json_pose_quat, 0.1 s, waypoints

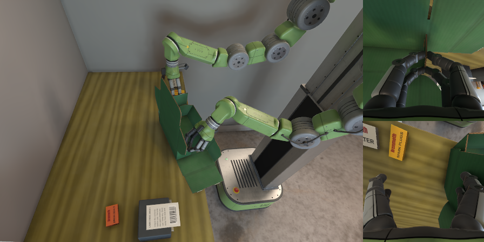R 606 -235 916, 1 0 -100, -28 96 -1, 126, tips 18 -82 142, 18 82 142, -18 82 143, -18 -83 141. L 551 103 852, 58 21 -79, -35 94 -1, 0, tips 19 11 145, 18 -2 147, -18 -1 144, -18 8 144. Base. Camera 679 528 1546, -13 -64 -76, -99 12 7
{"right": {"position": [0.606, -0.235, 0.916], "rotation": [0.005, -0.143, 0.990, -0.003], "gripper": 0.126, "thumb": [0.018, -0.082, 0.142], "index": [0.018, 0.082, 0.142], "middle": [-0.018, 0.082, 0.143], "ring": [-0.018, -0.083, 0.141]}, "left": {"position": [0.551, 0.103, 0.852], "rotation": [0.324, -0.169, 0.929, 0.052], "gripper": 0.000, "thumb": [0.019, 0.011, 0.145], "index": [0.018, -0.002, 0.147], "middle": [-0.018, -0.001, 0.144], "ring": [-0.018, 0.008, 0.144]}, "base": [0.000, 0.000, 0.000]}

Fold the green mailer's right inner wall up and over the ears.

{"right": {"position": [0.590, -0.223, 0.920], "rotation": [0.001, -0.144, 0.990, -0.001], "gripper": 0.101, "thumb": [0.018, -0.062, 0.148], "index": [0.018, 0.052, 0.151], "middle": [-0.018, 0.050, 0.151], "ring": [-0.018, -0.052, 0.150]}, "left": {"position": [0.548, 0.106, 0.830], "rotation": [0.295, -0.168, 0.939, 0.051], "thumb": [0.019, -0.005, 0.136], "index": [0.018, 0.027, 0.126], "middle": [-0.018, 0.026, 0.127], "ring": [-0.018, -0.023, 0.128]}}
